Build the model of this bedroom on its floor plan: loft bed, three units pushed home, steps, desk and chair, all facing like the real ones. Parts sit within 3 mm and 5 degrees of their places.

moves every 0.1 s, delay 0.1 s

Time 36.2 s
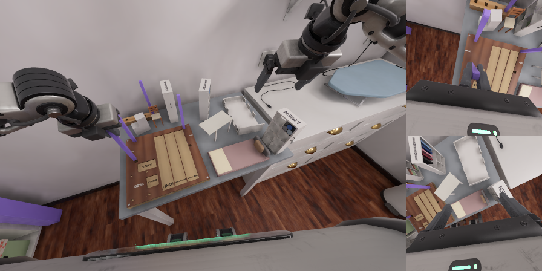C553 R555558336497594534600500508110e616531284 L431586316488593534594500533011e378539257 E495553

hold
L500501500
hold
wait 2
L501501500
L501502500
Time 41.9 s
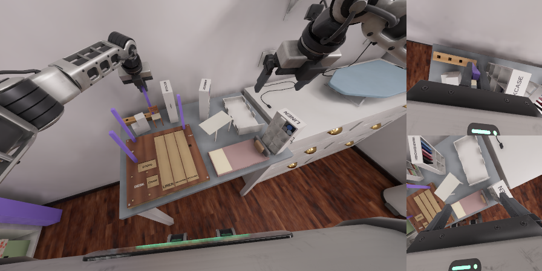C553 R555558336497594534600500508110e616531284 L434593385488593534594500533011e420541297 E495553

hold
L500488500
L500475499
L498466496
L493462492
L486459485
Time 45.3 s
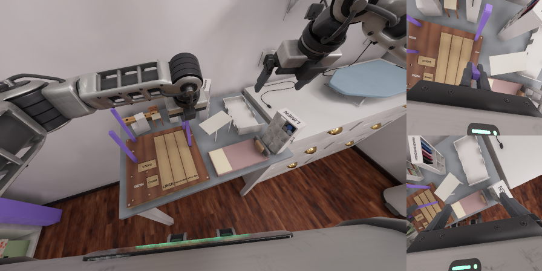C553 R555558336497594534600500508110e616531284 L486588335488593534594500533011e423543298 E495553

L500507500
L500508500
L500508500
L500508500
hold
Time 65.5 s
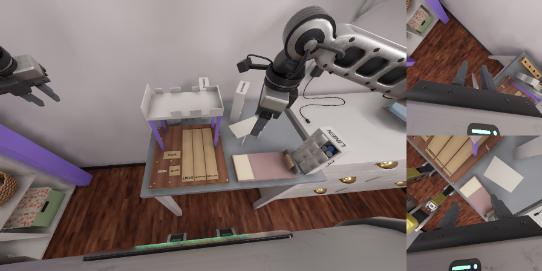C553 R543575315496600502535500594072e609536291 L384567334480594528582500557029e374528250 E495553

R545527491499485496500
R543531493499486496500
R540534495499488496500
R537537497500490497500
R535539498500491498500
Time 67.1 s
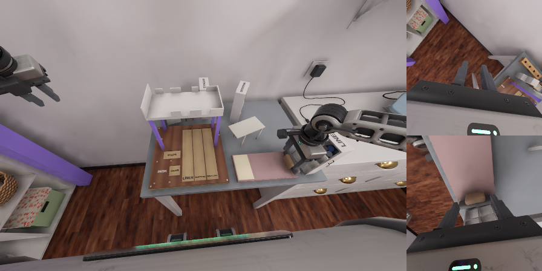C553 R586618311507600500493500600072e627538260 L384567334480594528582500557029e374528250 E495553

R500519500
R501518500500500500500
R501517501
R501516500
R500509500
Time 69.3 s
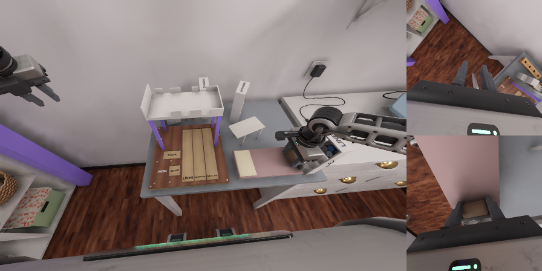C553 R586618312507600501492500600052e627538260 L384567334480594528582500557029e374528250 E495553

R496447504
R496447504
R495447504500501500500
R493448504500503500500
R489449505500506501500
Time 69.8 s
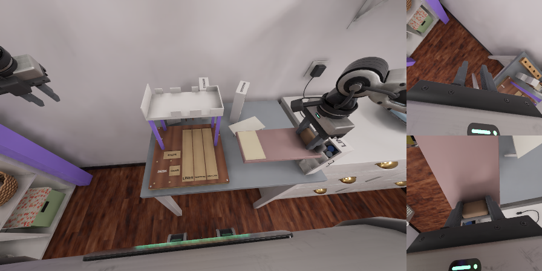C553 R584588313508600501493500600052e628533259 L384567334480594528582500557029e374528250 E495553

R483451508500511501500
R476455510500517501500e487497533
R467463512500523501500e480492541
R461471513500528501500e478486542
R459482513500531501500e476480536 Le499502500
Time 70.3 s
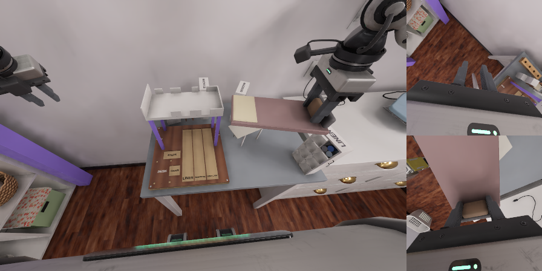C553 R573563318507600499520500598052e622531275 L384567334480594528582500557029e374528250 E495553

R458490513500532501500e475477531
R458497513501532501500e476477526
R458500513501532501500e476481523
R458501513501532501500e473486523
R459502513501532501500
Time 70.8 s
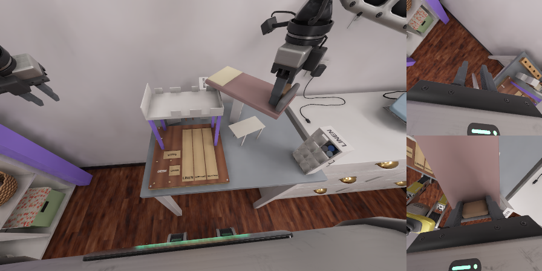C553 R548558326505600494577499564052e604517295 L384567334480594528582500557029e374528250 E495553

R459502513501532501500
R458503513501533501500
R458503513502533501500
R459502513502532501500
R459502513501532501500
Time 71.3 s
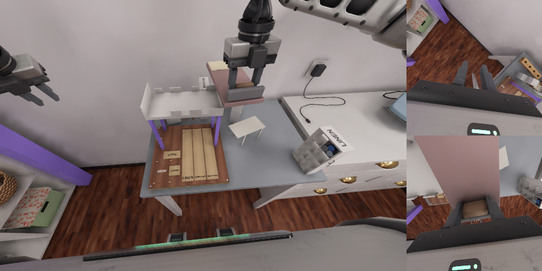C553 R527560333502600493599499512052e589516304 L384567334480594528582500557029e374528250 E495553

R458502513501532501500
R459502513502532500500
R459501513502532500500
R459501513501532500500
R459502513501532500500
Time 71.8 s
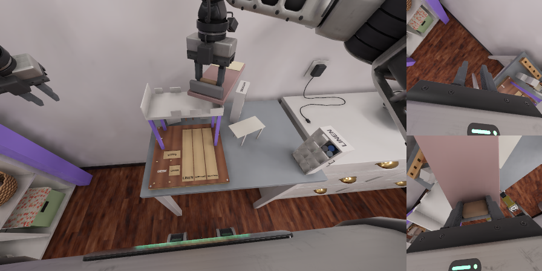C553 R504561340498600494587499451052e569515311 L384567334480594528582500557029e374528250 E495553

R459502511501532500500
R459500508501532500500
R458498504502532499500
R458496499502531499500
R460498495501528500500
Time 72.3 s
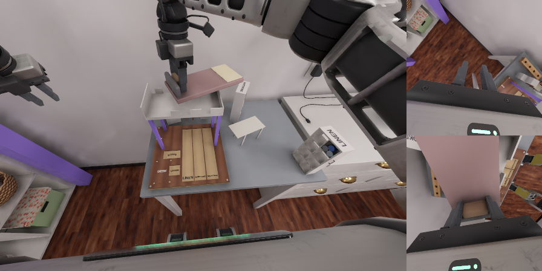C553 R480562345495600497542499409052e545514311 L384567334480594528582500557029e374528250 E495553

R465502494500523500500
R476507496500514499500
R487510499
R494508500501501500500
R497504500
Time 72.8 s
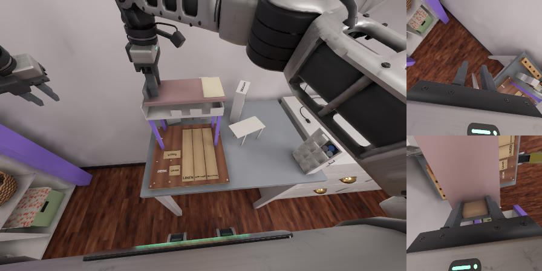C553 R464564343494600499508499400052e529515306 L384567334480594528582500557029e375528250 E495553

R500501500500500499500
hold
hold
R500499499
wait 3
R498501499
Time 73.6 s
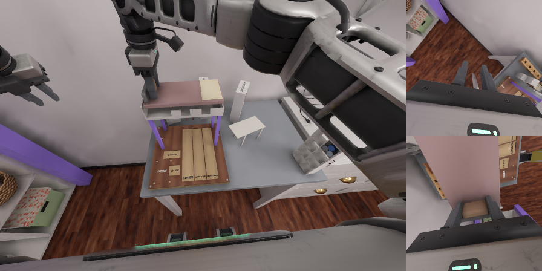C553 R463566343494600499508499400052e528516306 L384567334480594528582500557029e374528250 E495553

R496503499
R497504499
R499504499
R500504500
R501505500
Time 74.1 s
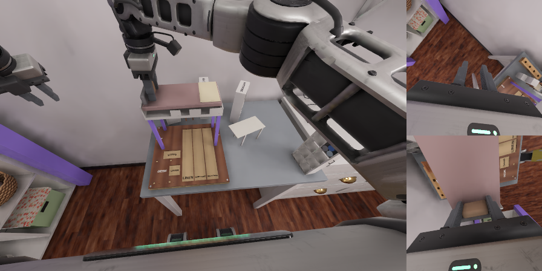C553 R462568343494600499508499400052e527517306 L384567334480594528582500557029e374528250 E495553

R501508500
R502510500
R502510499
R501509499
R501505500
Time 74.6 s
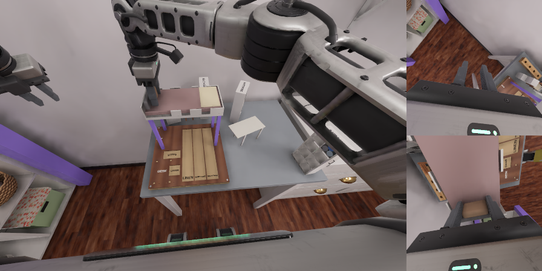C553 R463573343494600499508500400052e528519306 L384567334480594528582500557029e374528250 E495553

R501502500500500498500
hold
hold
R501502499500500500520
hold
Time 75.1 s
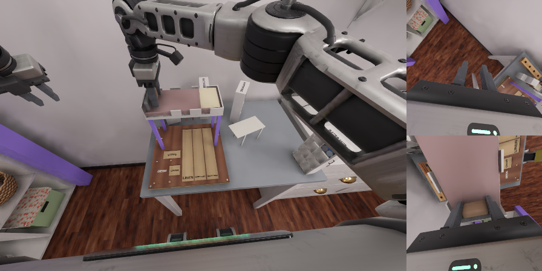C553 R463574343494600499508500400053e528520307 L384567334480594528582500557029e374528250 E495553

R500502500
hold
R501499501
R506489503500498499500
R513478506500495498500
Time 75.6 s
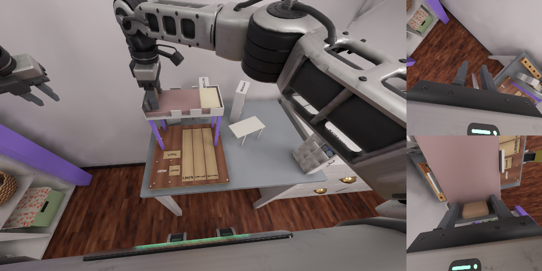C553 R463573343495600499508500400072e528520307 L384567334480594528582500557029e374528250 E495553

R527480512500490497500
R540487519501486496494
R546492522501484495500
R546494522501484494500
R546496522502484495500
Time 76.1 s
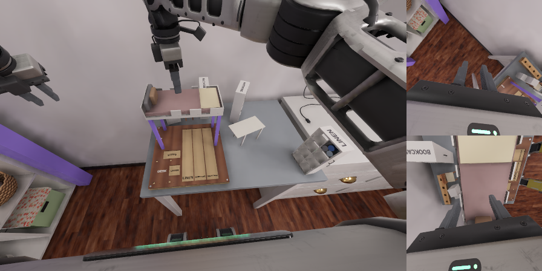C553 R482565352502600500531500405066e538515309 L384567334480594528582500557029e374528250 E495553

R546499523502484495500
R546503524502485495500
R546505523503485496500
R545508523503485496500
R544510524503484496500
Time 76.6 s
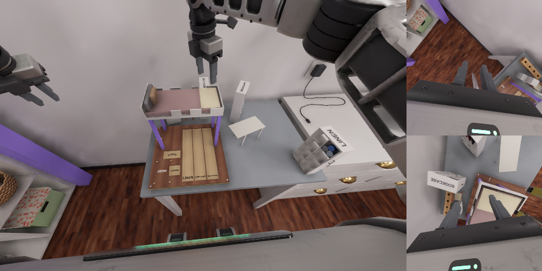C553 R508566365509599507558500419066e554514312 L384567334480594528582500557029e374528250 E495553

R543512524503484496500
R542514524504484496500
R541517524505484496500
R541519524505484497500
R539520525504484497500
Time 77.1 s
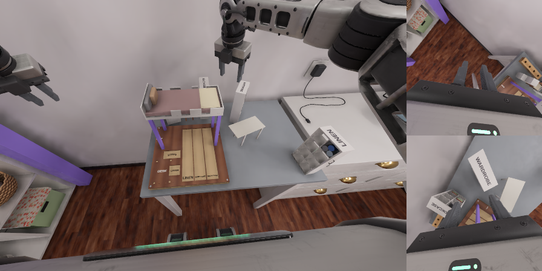C553 R534575379513597519582500443066e570519311 L384567334480594528582500557029e374528250 E495553

R537521524504485497500
R531518520504487498500
R524513514503490499500
R512506508502495499500
R503502503
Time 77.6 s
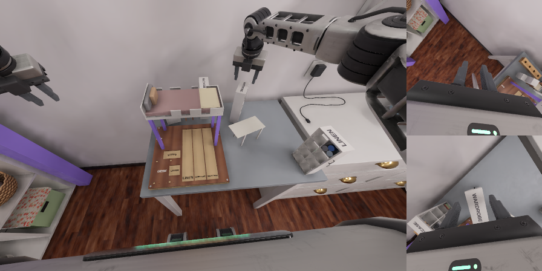C553 R549583388511596526592500461066e575524310 L384567334480594528582500557029e374528250 E495553

hold
hold
R500507501
R501515502
R501518503
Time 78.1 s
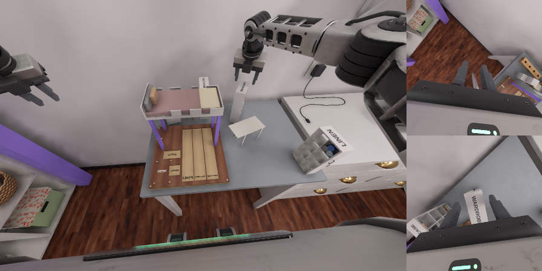C553 R549586389512596527592500461066e575525311 L384567334480594528582500557029e374528250 E495553

R501517503
R501516503
R501515502
R501509501
hold
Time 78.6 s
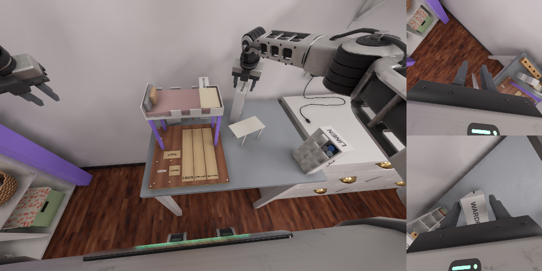C553 R549595390512596527592500461066e573530311 L384567334480594528582500557029e374528250 E495553

R500500500
R500500500500499501460
R500500500500499501460
R500500500500500500460
R499500500500500500490
R499500500500500500490
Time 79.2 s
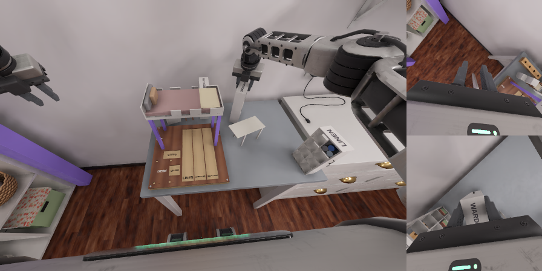C553 R549595391511596527592500462043e573530311 L384567334480594528582500557029e374528250 E495553

R500500500500500500490
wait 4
R497486498500495500500
R493472495500489500500
R487465492500479500500
R483466488500471500500
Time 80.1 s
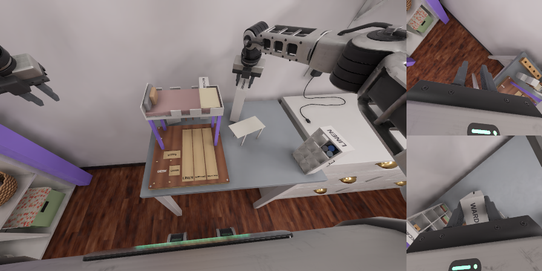C553 R547587389508596528596500474043e577525310 L384567334480594528582500557029e374528250 E495553

R481467486500468500500e516482494
R481468485500467500500e513483494
R482470482500466500500
R484473478499467500500
R486478473499467500500
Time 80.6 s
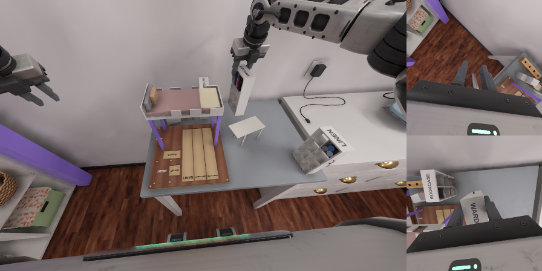C553 R538571382492595529595499530043e584518307 L384567334480594528582500557029e374528250 E495553

R488483468500467500500
R492487463500467500500
R494490458499467500500
R496495452499467500500
R498498449499466500500
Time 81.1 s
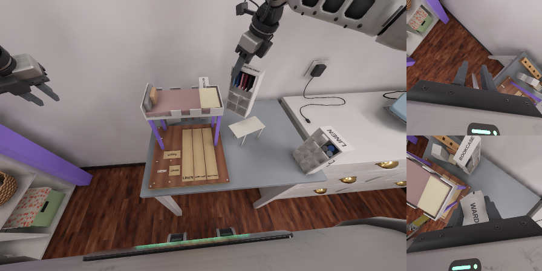C553 R532562363477596518559499581043e595517301 L384567334480594528582500557029e374528250 E495553

R500500447499466500500
R500501446499467500500e521502484
R500502446499467500500
R499502447499467500500
R497504450499467500500
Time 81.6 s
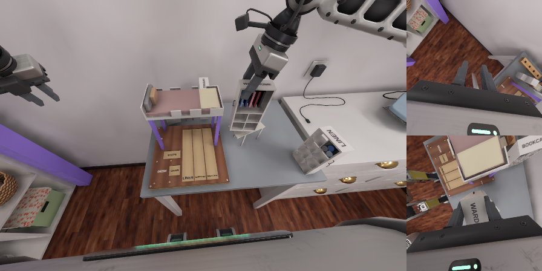C553 R531562333471596501498499600043e606519293 L384567334480594528582500557029e374528250 E495553

R493505455499467499500
R489508462499467499500
R484510468500467500500e488502511
R479513474500467500500e480501517
R475514480499467500500
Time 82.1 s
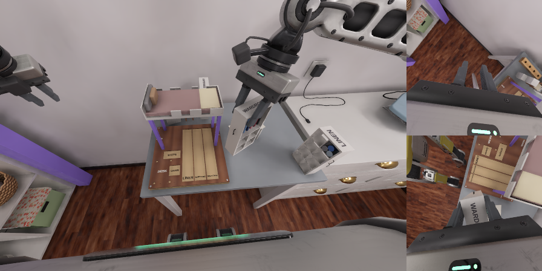C553 R526565310477596483439499579043e606521294 L384567334480594528582500557029e374528250 E495553

R471518487499467500500
R467520492500467500500
R465520495501467500500
R464521498501468500500
R468523500500472500500
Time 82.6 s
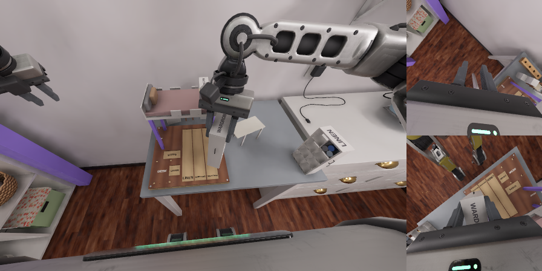C553 R510575303492596472404500526043e585525307 L384567334480594528582500557029e374528250 E495553

R474524503500477500500
R485520505500487501500
R495515506501495501500
R500509505501499500500
R500505503
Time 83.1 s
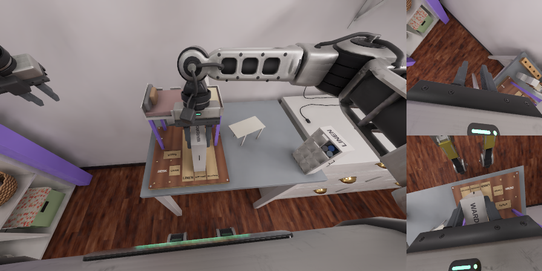C553 R498587305502596471400499491043e569532312 L384567334480594528582500557029e374528250 E495553

R499502501
hold
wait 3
R500501500
R500502500
R500503500
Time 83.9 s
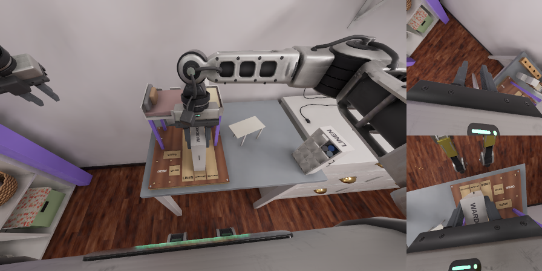C553 R498588306502596471400500492043e568532312 L384567334480594528582500557029e374528250 E495553

R500504500
R500505500
R500504500
hold
hold
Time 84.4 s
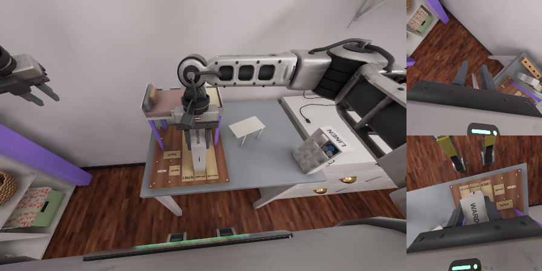C553 R498590306502596471400500492043e568533312 L384567334480594528582500557029e374528250 E495553

R500501506
R499501511500500501522
R499501508
R500501503
hold
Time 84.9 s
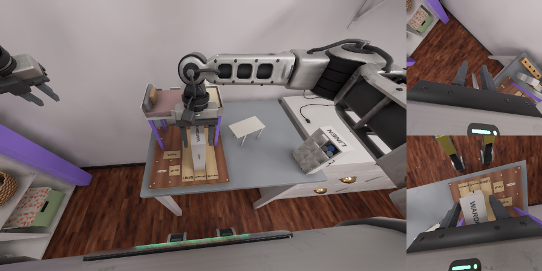C553 R498590308502596471400499492065e568533312 L384567334480594528582500557029e374528250 E495553

hold
hold
R501499486503500500500e503493500
R503499472507500500500e507493499
R502501470512500501500e506493500
R500506474516500502500 Le499500499
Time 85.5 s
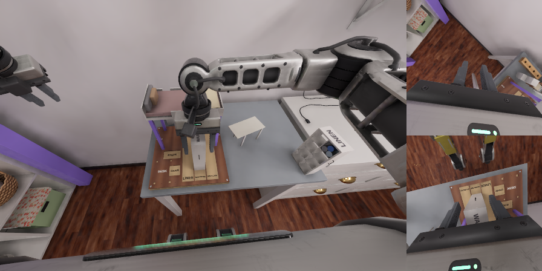C553 R498591301501598479400500492065e569532312 L384567334480594528582500557029e374528250 E495553

R496511483518500501500
R491515491518500502460
R489520496518500502460
R489521500519500502460
R491522502519500501475
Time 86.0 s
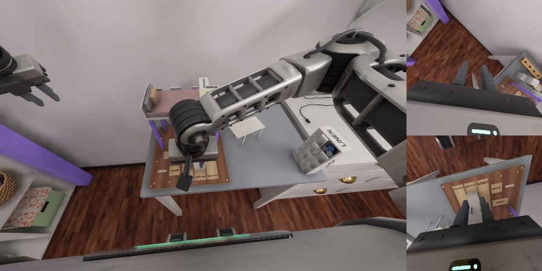C553 R495599294498599513400500491025e563529312 L384567334480594528582500557029e374528250 E495553

R495522503518500501500
R500523504518500502500e481516498
R504524506519500502500
R508524507519500502500
R510523508519500502500
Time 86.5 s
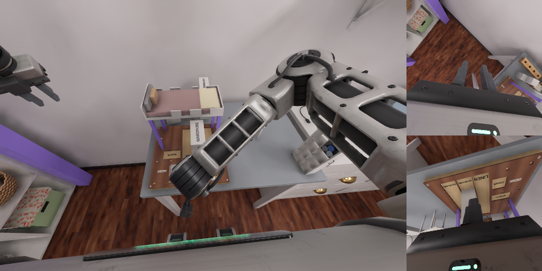C553 R495613297496586551400500492000e549538312 L384567334480594528582500557029e374528250 E495553

R510520511517500502500
R508516516513500501500
R504510521507500500500
R500503525
R498500527
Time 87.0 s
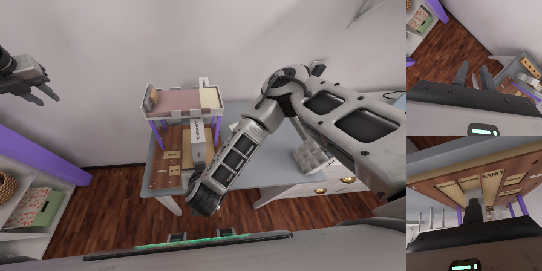C553 R498620305494574567400500492000e546543310 L384567334480594528582500557029e374528250 E495553

R497500527500500500500
R498499527
R498499526
R498500526
R498500526
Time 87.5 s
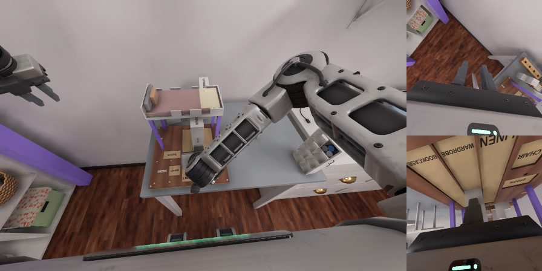C553 R497620322495574567400500492000e551537312 L384567334480594528582500557029e374528250 E495553

R498500524
R498500520
R499499515
R499499510
R499500505
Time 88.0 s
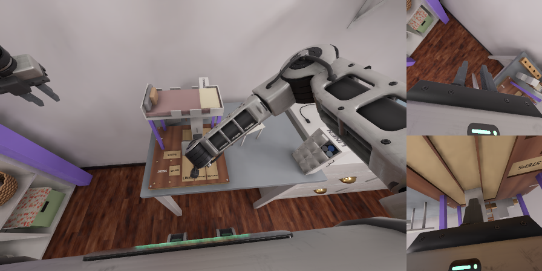C553 R496620331495574567400500492000e553535312 L384567334480594528582500557029e374528250 E495553

hold
hold
R504497488498500500500 L510502512500501500500
R509492477495500500500 L521503524
R516485482489500499500 L529504532500502500500
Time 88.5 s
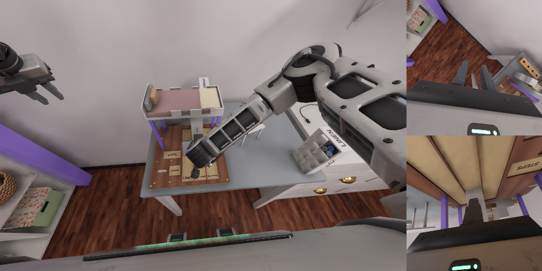C553 R497619328494576565400500491000e554534313 L387568337481594528583500556029e375528252 E495553

R521478491484500498540 L532505536
R523475494482500498540 L534505537500502500500
R523474493482500498540 L536506536500503500500
R523474491482500498532 L536506536501503500500e526498536
R523475490482500499500 L536506536501503500500
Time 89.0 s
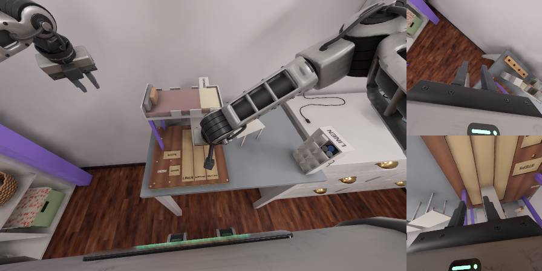C553 R509606323497592540400500492054e569520311 L405571357482594528585500553029e386529273 E495553

R522475489482500499500 L535504536501503500500
R522476488482500498500 L533505535
R520478489482500498500 L528504531501501500500
R518479490481500498500 L521503524
R517481491481500498500 L511501513500501500500
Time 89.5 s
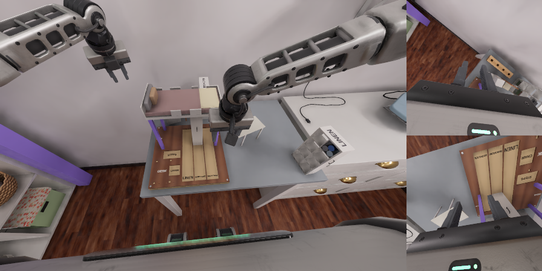C553 R520593316499600507400500492059e585510305 L423573375483594530587500550029e405528291 E495553

R515483491482500498500
R513484492482501498500
R512485493483500498500 L499500500501500500500
R510488494485500499500
R507490496489500499500
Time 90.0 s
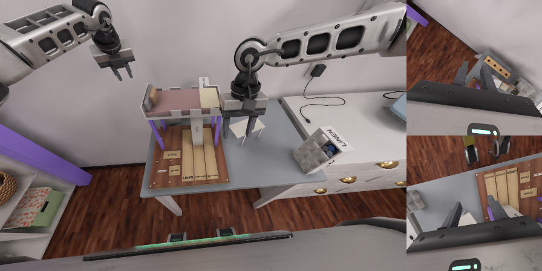C553 R528584312502596473400500491059e591510302 L424573377483594530587500549029e409528294 E495553

R504495498494500499500
R501499499
hold
hold
B499500496
B498500485
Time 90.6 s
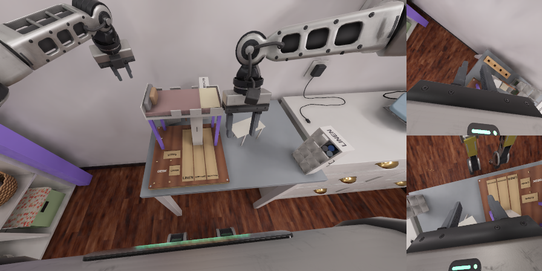C553 R530582311503594466400500492059e592511302 L424573377483594530587500549029e409528293 E495553

B496500471
R502500500 L502500500 B494500457
L502500500 B492500445
L502499500 B491501436
B490501432
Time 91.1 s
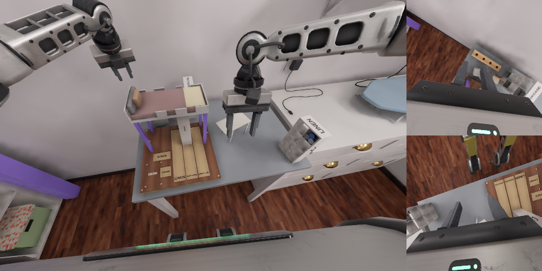C553 R530582311503594466400500492059e592511302 L425573377484594530587500549029e409528293 E495553

B490501431
L500500500 B491500434
B492500440
B493501450
B495501462
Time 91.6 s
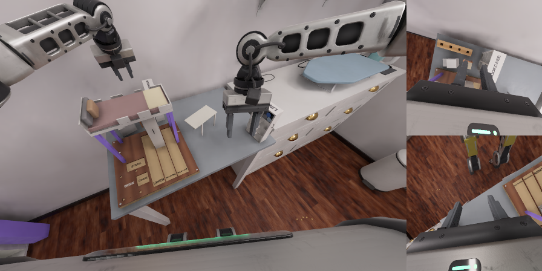C553 R530582311503594466400500492059e592511302 L425573377483594530587500549029e409528294 E495553

L498500500 B497500477
L498501500
R499500500 L498500499
L498500499
hold
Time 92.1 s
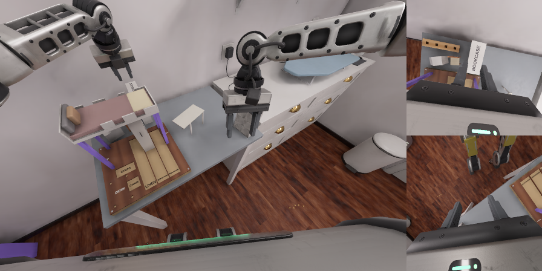C553 R530582311503594466400500492059e592511302 L424573377483594530587500549029e409528293 E495553

hold
L502511501500500500537
L504522502
L505524502499501500500
L504519502
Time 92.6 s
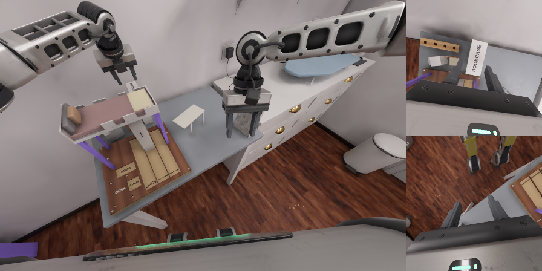C553 R530582311503594466400500492059e592511302 L425578378483594530587500549065e409530294 E495553

L502512501
hold
L500500500
hold
L500501500
L499507501
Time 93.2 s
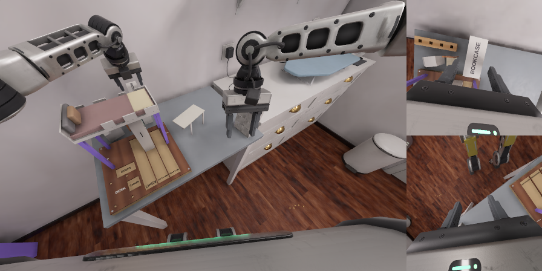C553 R530582311503594466400500492059e592511302 L426584378484594530588500548066e410533294 E495553

L499514503
L498517504
L498517504501499501500
L498517503
L499515503500500500500
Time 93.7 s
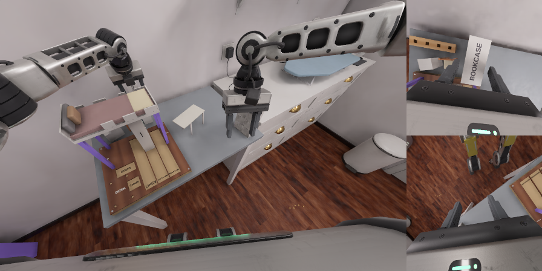C553 R530582311503594466400500492059e592511302 L425592380483594530587500549066e413537295 E495553

L499509502
hold
hold
L500499500500500500460
L500500500500500500460
